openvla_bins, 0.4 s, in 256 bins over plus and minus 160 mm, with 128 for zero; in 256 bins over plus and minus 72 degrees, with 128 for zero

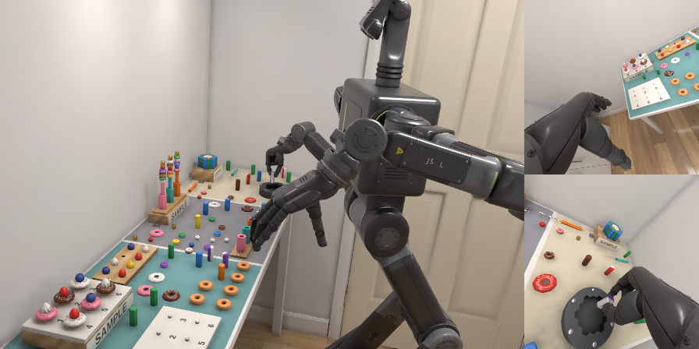R 43 -6 1878, -10 93 36, -74 -31 59, 4, tips 15 33 124, 16 59 126, 6 45 63, -10 43 56, -22 42 51. L 49 116 852, -7 94 33, 99 4 9, 96, tips 15 12 123, 21 -106 124, 4 -106 125, -13 -107 122, -28 -104 102. Base. Camera 1503, 7 -94 -33

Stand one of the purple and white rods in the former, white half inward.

127 145 134 128 128 128 0 128 128 128 128 128 128 128 128 128 128 128 128 128 128 128 128 128 128 128 128 128 255 128 128 128 128 128 128 128 128 128 128 128 128 128 128 128 128 128 128
